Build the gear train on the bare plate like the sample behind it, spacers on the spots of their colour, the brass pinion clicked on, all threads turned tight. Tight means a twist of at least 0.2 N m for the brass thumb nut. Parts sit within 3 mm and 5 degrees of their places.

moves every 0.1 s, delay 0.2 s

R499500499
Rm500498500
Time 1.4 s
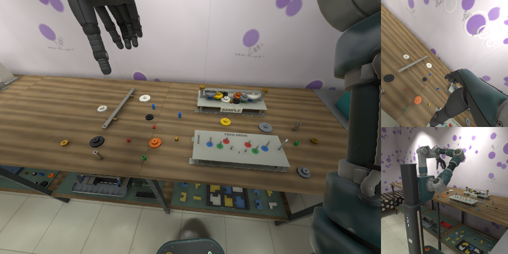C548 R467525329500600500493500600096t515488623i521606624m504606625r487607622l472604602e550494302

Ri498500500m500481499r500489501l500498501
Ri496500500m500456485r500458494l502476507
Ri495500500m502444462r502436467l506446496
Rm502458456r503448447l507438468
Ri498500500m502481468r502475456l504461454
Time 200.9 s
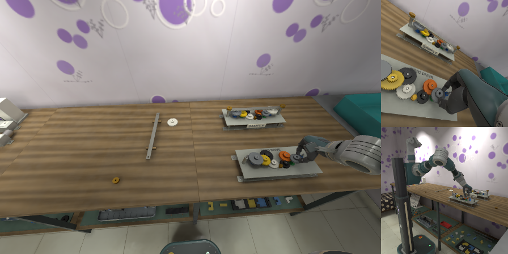C548 R611620326501600501519499598009t514530624i515563625m507545562r490543556l478542551e625528234

hold
hold
R498496499
R498492499
R498492499
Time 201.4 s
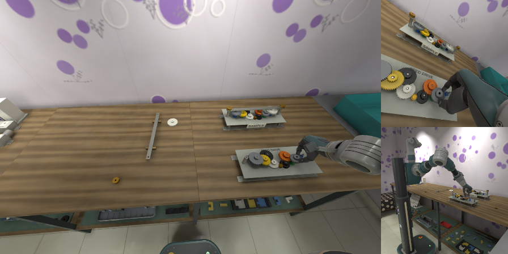C548 R611620326501600501519499598008t514530624i515563625m507545562r490543556l478542551e625528234

hold
hold
R500500500
hold
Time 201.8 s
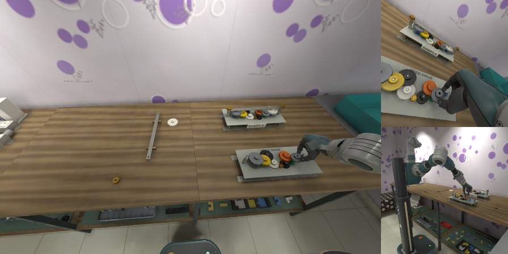C548 R610618326501600501519499598008t514530624i515563625m507545562r490543556l478542551e624526233

hold
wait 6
R500499498501500503500
R501499498501500507500
R503500497501500511500
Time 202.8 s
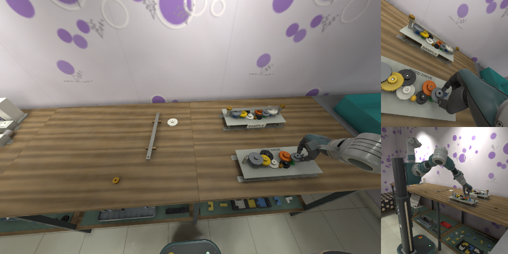C548 R611618326501600501519499598008t514530624i515563625m507545562r490543556l478542551e624526233

R504500498502500513500
R504499498502500512500e495485507
R502499499502500509500e497491506
R500499500
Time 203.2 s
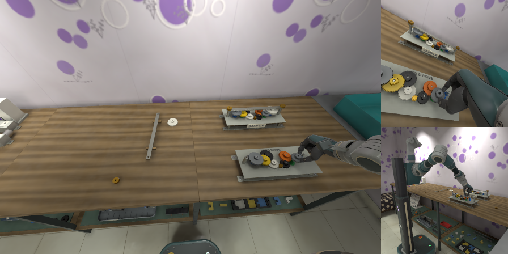C548 R611618325488599503519500598008t514530624i515563625m507545562r490543556l478542551e623522234

hold
R497500499
hold
hold
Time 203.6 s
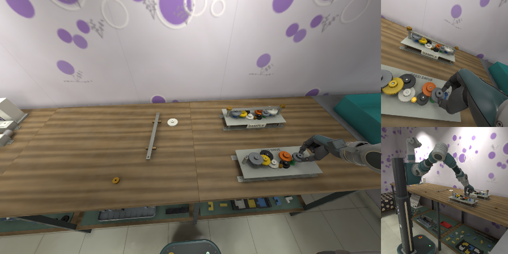C548 R612618325480598504519499598008t514530624i515563625m507545562r490543556l478542551e622519235

hold
hold
hold
R497501500
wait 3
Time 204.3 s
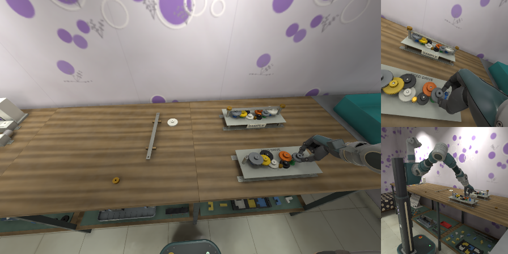C548 R612618325480598504519500598008t514530624i515563625m507545562r490543556l478542551e622519235

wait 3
R498502499
R498504499501500501500
R498506499
R498505499
hold
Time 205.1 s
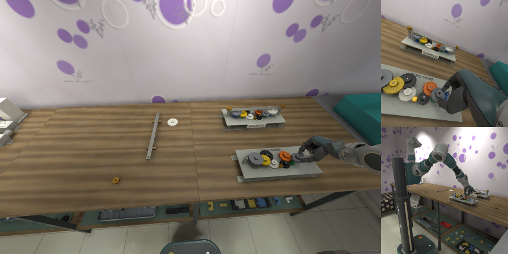C548 R612619325479598505519499598008t514530624i515563625m507545562r490543556l478542551e622520236

Ri500497499
Rt501502500m500499501r500500501l501500501
Rt501500501i500501501
Rt500497501i499503501m500499502
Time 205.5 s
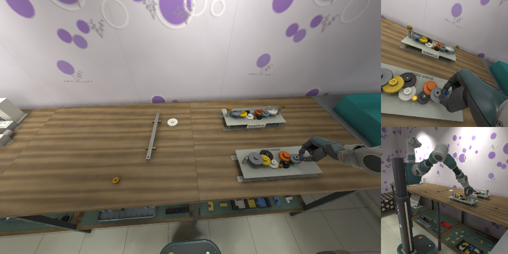C548 R612620325479598505519499598000t515539622i517554623m507545562r490543556l478542551e622520236

Rt500498501i500502501m500500502r500500501l500499501
Ri500500501m500500503r500499502l500499502
Ri500499500
Rt500501500
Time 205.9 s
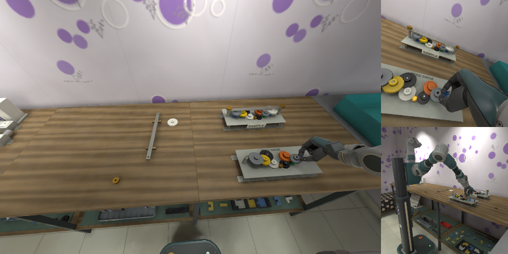C548 R612620325479598505519499598000t515538623i516556624m507544565r490542557l478541552e622520236

Ri500499500
Ri500499500
hold
Rt501501500
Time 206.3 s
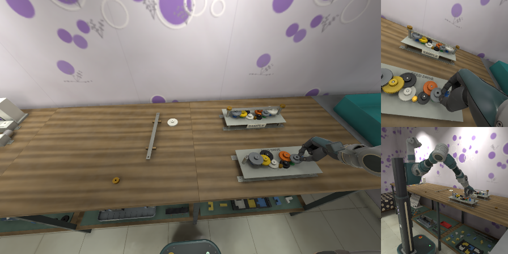C548 R612620325479598505519499598000t515538623i516556624m507544566r490542559l478541553e622520236

R498497500
R497493499
R497493499i500498500e498496499
Re499498501
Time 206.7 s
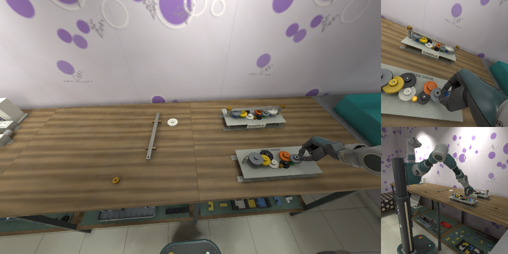C548 R612620325479598505519499598000t515539623i516555624m507544566r490542559l478541553e622520236

Rt500502499i500498499
Rt500501501i500500501m499499508r500499507l501498506
Ri500499501
Ri500499501r500499506
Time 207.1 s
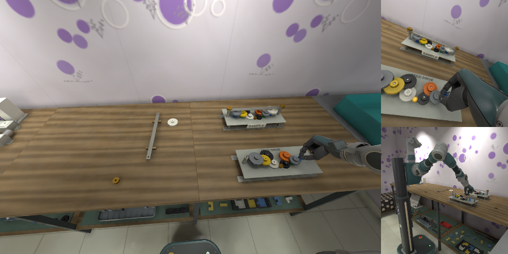C548 R612618325479598505519499598000t516540623i517553624m507544567r490542559l478541554e622519236

Rt499503501i500496500
hold
Rt500503499i501496499
Rt501509497i502490497m500500498r500500498l500500499
